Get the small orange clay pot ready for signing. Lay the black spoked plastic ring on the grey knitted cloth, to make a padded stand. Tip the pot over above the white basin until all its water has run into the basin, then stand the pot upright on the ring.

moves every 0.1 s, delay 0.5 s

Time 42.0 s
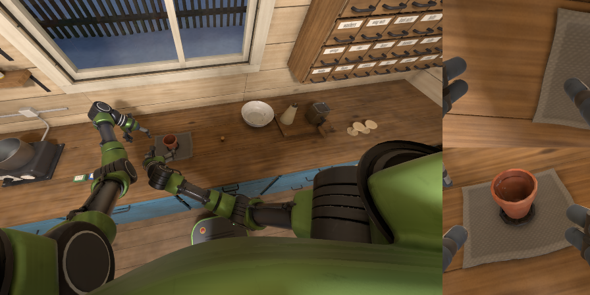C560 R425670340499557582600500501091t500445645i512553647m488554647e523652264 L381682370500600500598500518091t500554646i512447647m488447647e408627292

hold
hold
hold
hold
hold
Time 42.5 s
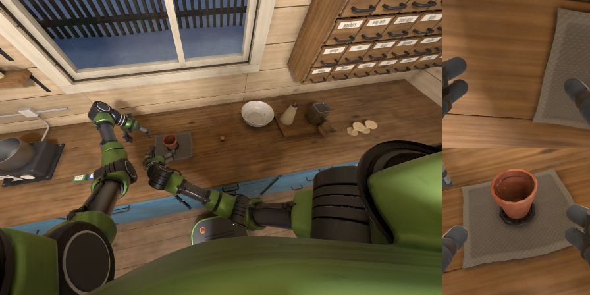C560 R425670340499557582600500501091t500445645i512553647m488554647e523652264 L381682370500600500598500518091t500554646i512447647m488447647e408627292

hold
hold
hold
hold
hold
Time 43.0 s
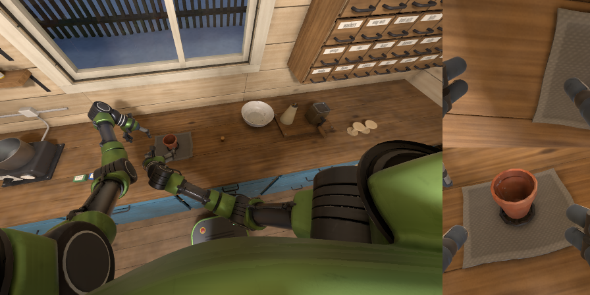C560 R425670340499557582600500501091t500445645i512553647m488554647e523652264 L381682370500600500598500518091t500554646i512447647m488447647e408627292

hold
hold
hold
hold
hold
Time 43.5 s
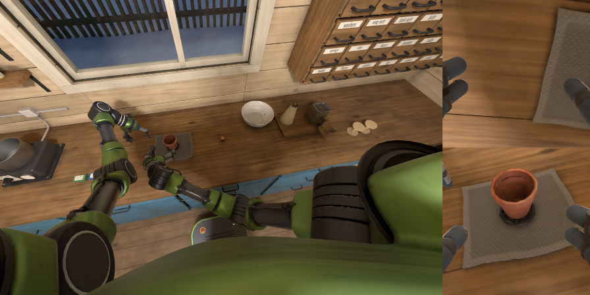C560 R425670340499557582600500501091t500445645i512553647m488554647e523652264 L381682370500600500598500518091t500554646i512447647m488447647e408627292

hold
hold
hold
hold
hold
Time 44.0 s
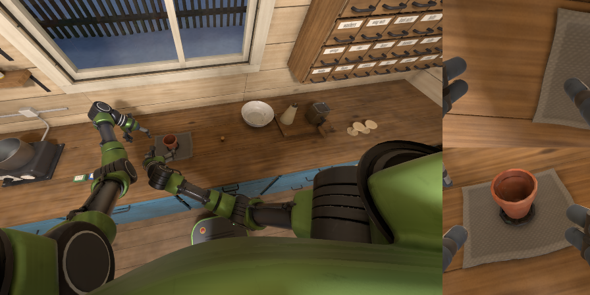C560 R425670340499557582600500501091t500445645i512553647m488554647e523652264 L381682370500600500598500518091t500554646i512447647m488447647e408627292

hold
hold
hold
hold
hold
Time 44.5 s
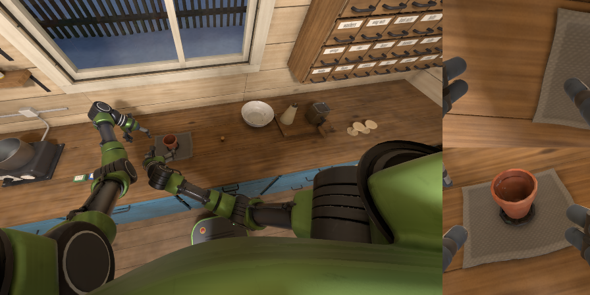C560 R425670340499557582600500501091t500445645i512553647m488554647e523652264 L381682370500600500598500518091t500554646i512447647m488447647e408627292

hold
hold
hold
hold
hold
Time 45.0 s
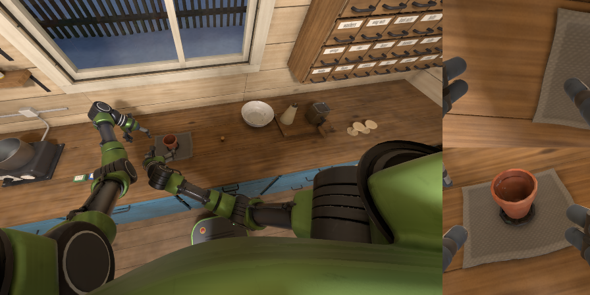C560 R425670340499557582600500501091t500445645i512553647m488554647e523652264 L381682370500600500598500518091t500554646i512447647m488447647e408627292

hold
hold
hold
hold
hold
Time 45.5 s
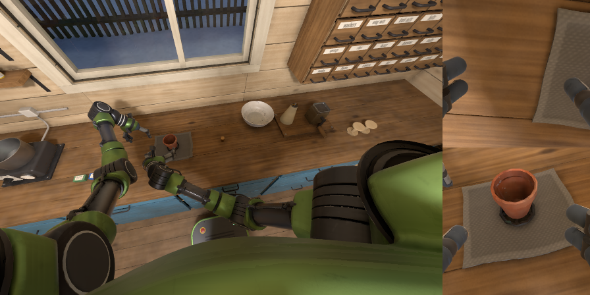C560 R425670340499557582600500501091t500445645i512553647m488554647e523652264 L381682370500600500598500518091t500554646i512447647m488447647e408627292

hold
hold
hold
hold
hold
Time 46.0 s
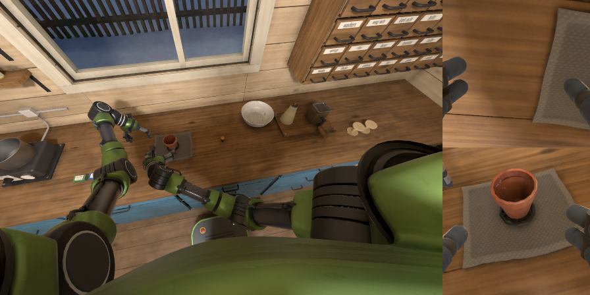C560 R425670340499557582600500501091t500445645i512553647m488554647e523652264 L381682370500600500598500518091t500554646i512447647m488447647e408627292

hold
hold
hold
hold
hold
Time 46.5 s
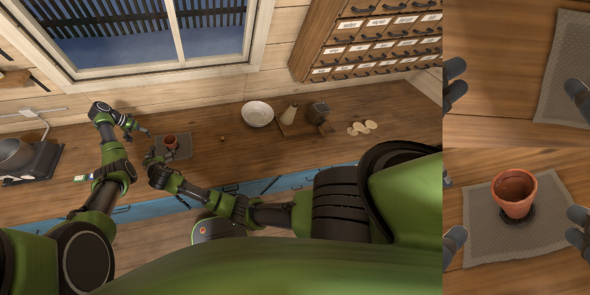C560 R425670340499557582600500501091t500445645i512553647m488554647e523652264 L381682370500600500598500518091t500554646i512447647m488447647e408627292

hold
hold
hold
hold
hold
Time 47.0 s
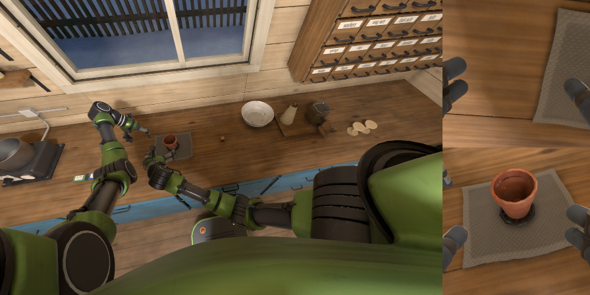C560 R425670340499557582600500501091t500445645i512553647m488554647e523652264 L381682370500600500598500518091t500554646i512447647m488447647e408627292

done
